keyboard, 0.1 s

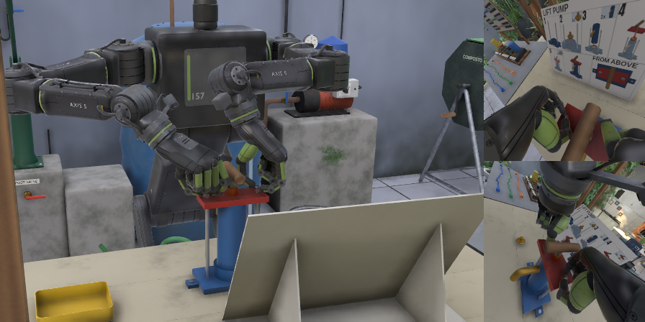R -59 432 1117, 19 98 5, 91 -15 -39, 2, tips 17 34 106, 18 58 108, 6 44 63, -10 42 56, -22 41 51. L 36 430 1151, -20 98 -6, -95 -18 25, 2, tips 18 -34 107, 19 -57 107, 6 -45 63, -10 -41 56, -22 -42 51. Base. Camera 612, 0 30 95, 100 -1 0

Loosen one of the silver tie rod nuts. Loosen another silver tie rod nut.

R> x2 L> q1 x2 ring 0 -2 -1
